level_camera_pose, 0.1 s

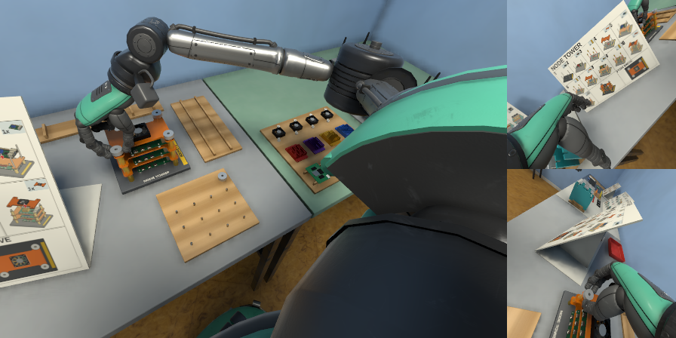R -234 366 326, -2 100 0, -95 -2 -31, 17, tips 15 31 125, 24 63 126, 6 63 126, -10 40 66, -22 39 60. L -495 271 -116, 0 100 0, 29 0 -96, 96, tips 15 12 123, 21 -106 124, 4 -106 125, -13 -107 122, -28 -104 102. Base. Head -46 46. Camera 484, 7 78 62, 100 -9 0
R441591331498600500405498469017t500500500i500500500m500500500r500500500l500500500 L376568221500600500529500404096t500500500i500500500m500500500r500500500l500500500 B500500500 E500500

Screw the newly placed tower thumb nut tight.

R441592331498600500401498487000t501510497i499494498m500495498r500500497l501501498
